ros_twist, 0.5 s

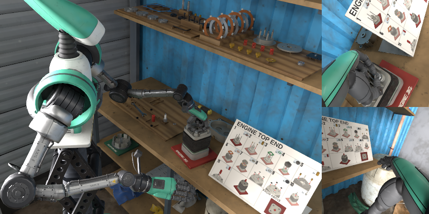R 383 -293 165, 51 29 -81, 84 -38 39, 96, tips 15 -21 118, 21 115 119, 4 116 120, -12 116 116, -28 111 97. L 543 69 173, -5 -1 -100, -99 13 5, 5, tips 18 -32 108, 19 -58 108, 7 -44 67, -10 -41 60, -21 -41 55. Base. Camera 184 -1098 1038, 13 84 -52, 99 -12 5

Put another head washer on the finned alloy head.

right_twist: {linear: {x: 0.000, y: 0.000, z: 0.000}, angular: {x: 0.00, y: 0.00, z: 0.00}}
right_gripper: {position: 0.096}
right_thumb: {thumb_x: 0.000, thumb_y: 0.000, thumb_z: 0.000}
right_index: {index_x: 0.000, index_y: 0.000, index_z: 0.000}
right_middle: {middle_x: 0.000, middle_y: 0.000, middle_z: 0.000}
right_ring: {ring_x: 0.000, ring_y: 0.000, ring_z: 0.000}
right_little: {little_x: 0.000, little_y: 0.000, little_z: 0.000}
left_twist: {linear: {x: 0.000, y: 0.000, z: -0.011}, angular: {x: 0.00, y: 0.00, z: 0.00}}
left_gripper: {position: 0.000}
left_thumb: {thumb_x: 0.000, thumb_y: 0.000, thumb_z: 0.000}
left_index: {index_x: -0.001, index_y: -0.002, index_z: 0.001}
left_middle: {middle_x: 0.000, middle_y: 0.001, middle_z: 0.002}
left_ring: {ring_x: 0.000, ring_y: 0.000, ring_z: 0.000}
left_little: {little_x: 0.000, little_y: 0.002, little_z: 0.001}
cmd_vel: {linear: {x: 0.000, y: 0.000}, angular: {z: 0.000}}
